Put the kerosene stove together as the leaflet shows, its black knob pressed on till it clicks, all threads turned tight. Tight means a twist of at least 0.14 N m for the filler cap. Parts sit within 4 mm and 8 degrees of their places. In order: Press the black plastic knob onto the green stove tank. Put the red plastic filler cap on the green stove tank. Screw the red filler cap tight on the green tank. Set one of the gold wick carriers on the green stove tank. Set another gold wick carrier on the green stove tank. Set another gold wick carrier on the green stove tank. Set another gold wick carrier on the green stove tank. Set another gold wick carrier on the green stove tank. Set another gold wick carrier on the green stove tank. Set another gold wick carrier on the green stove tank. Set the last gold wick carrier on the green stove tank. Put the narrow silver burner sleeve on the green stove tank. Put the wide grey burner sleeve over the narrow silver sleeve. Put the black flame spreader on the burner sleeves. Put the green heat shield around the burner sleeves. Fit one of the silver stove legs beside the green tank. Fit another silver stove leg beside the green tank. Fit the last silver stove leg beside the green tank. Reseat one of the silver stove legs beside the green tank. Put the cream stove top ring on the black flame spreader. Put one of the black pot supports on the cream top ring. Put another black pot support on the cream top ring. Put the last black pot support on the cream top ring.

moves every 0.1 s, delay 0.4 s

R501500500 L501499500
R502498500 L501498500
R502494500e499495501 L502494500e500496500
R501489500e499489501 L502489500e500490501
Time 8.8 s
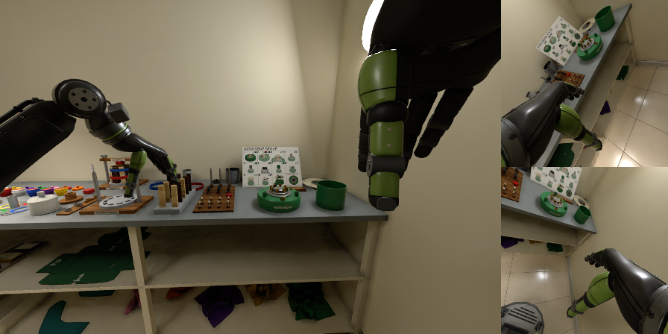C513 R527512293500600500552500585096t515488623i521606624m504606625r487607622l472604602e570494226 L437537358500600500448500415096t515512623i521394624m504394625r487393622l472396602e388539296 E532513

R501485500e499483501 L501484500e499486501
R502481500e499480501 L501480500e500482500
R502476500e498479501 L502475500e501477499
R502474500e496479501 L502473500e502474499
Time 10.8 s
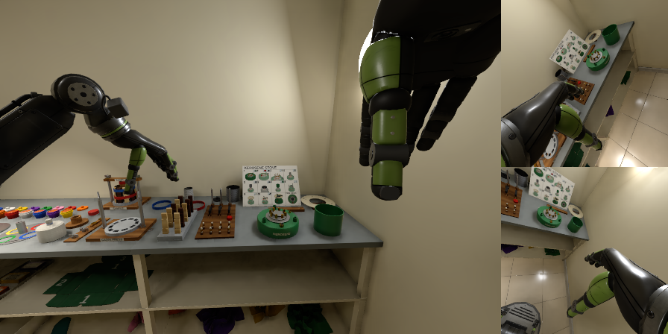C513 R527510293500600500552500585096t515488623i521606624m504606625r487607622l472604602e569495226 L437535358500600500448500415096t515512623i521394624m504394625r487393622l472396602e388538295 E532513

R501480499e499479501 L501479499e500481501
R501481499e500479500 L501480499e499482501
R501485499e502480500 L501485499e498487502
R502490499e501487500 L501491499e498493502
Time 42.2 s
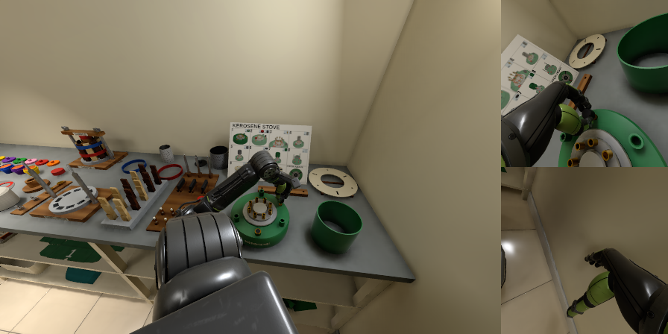C535 R576735177497597478588513546096t515488623i521606624m504606625r487607622l472604602e506632156 L530620370501600499430500429016t516470624i524440626m506437624r490457556l478458551e451612335 E566535

hold
Lt501485495m500503499
hold
hold
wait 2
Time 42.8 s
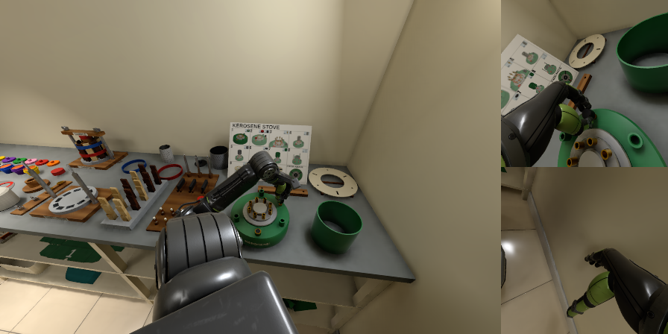C535 R576735177497597478588513546096t515488623i521606624m504606625r487607622l472604602e506632156 L530621370501600499430500429016t516470624i524440626m506437624r490457556l478458551e451613335 E566535

hold
L501500499
hold
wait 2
L500503499501500499500
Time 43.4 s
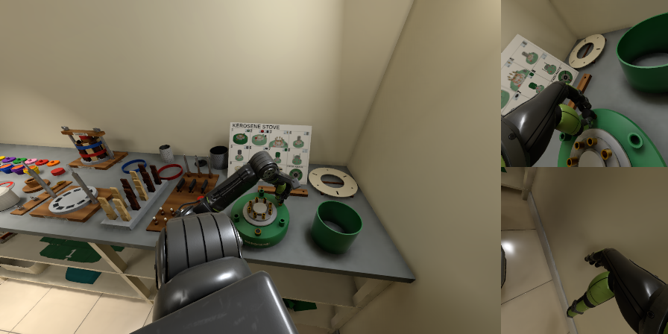C535 R576735177497597478588513546096t515488623i521606624m504606625r487607622l472604602e506632156 L530621370501600499430500429016t515469624i524440626m506437624r490457556l478458551e451613335 E566535

L500506499
L501508499
L501508499
L501505500
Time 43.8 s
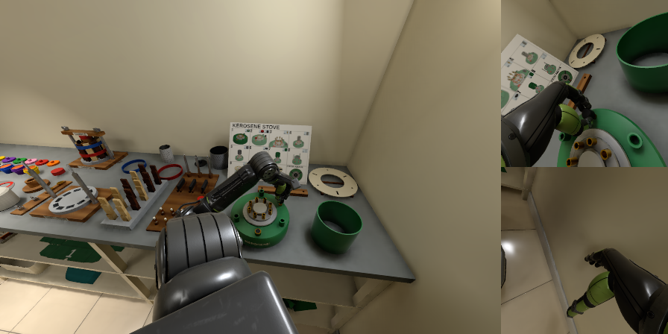C535 R576735177497597478588513546096t515488623i521606624m504606625r487607622l472604602e506632156 L530621370501600499430500429016t515469624i524440626m506437624r490457556l478458551e451613334 E566535

hold
L501501499t503483495i498512496m500505499
Lt503481494i498513495m500506498
Lt504474490i497516493m499509496l500500501
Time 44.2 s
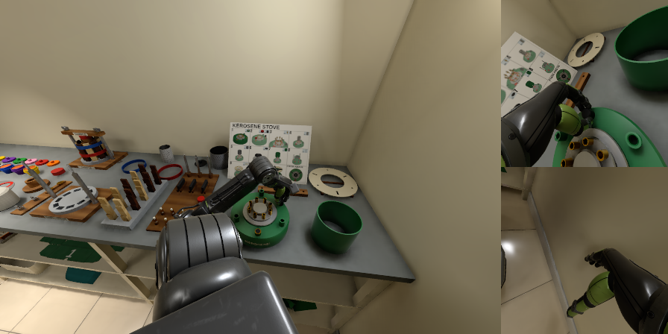C535 R576735177497597478588513546096t515488623i521606624m504606625r487607622l472604602e506632156 L530624370502600500430502429016t515469624i524440625m506437624r490457556l478458551e450615332 E566535

Lt507459479i495524489m499517492r500500501l500501501
Lt508452471i494527486m499521489
L501504500i494528486
L501507500t509453471m499522489r500500499l501500500
L501510500i493528485
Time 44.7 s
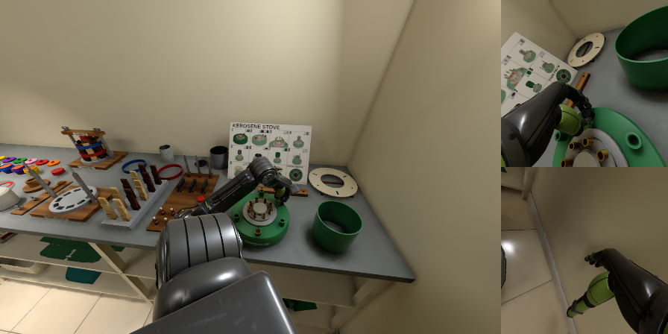C535 R576735177497597478588513546096t515488623i521606624m504606625r487607622l472604602e506632156 L530625370502600500430502429015t515469624i524441625m506437624r490457556l478458551e450615332 E566535

L501513500
L501515500
L501517500t508451470i494526487
hold
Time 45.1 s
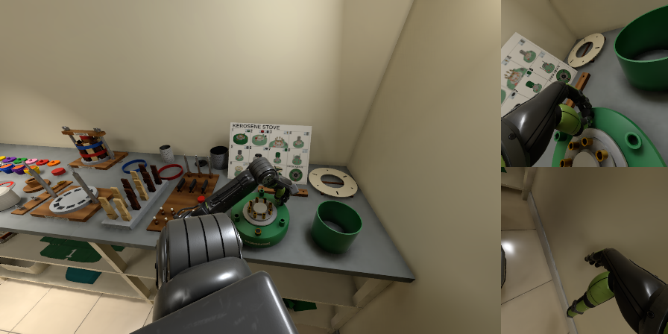C535 R576735178498597478588513546096t515488623i521606624m504606625r487607622l472604602e506632156 L530625370503600501430503429014t514468623i525441625m507437624r490457556l478459551e450615332 E566535

L502517500
hold
hold
L501512500
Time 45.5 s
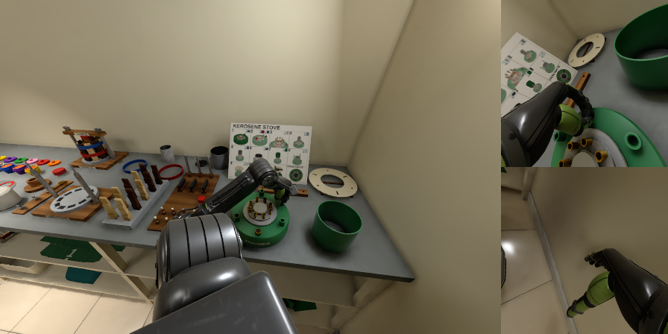C535 R577735178498597478588513546096t515488623i521606624m504606625r487607622l472604602e507633157 L531626371504600502430504429014t515469624i525442625m509438623r490457556l478459551e450616332 E566535

L501508500
L502504501
L502500500
L502500500
hold
